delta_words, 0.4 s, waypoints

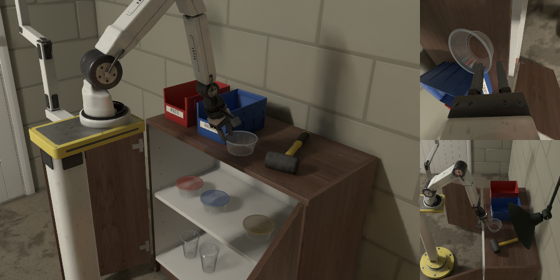R 63 597 1296, 34 92 21, -67 39 -63, 23. Camera 1477, 1 43 90, 100 -1 0

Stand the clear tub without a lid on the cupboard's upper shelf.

R right 14 down 38 away 8 tipaway 0
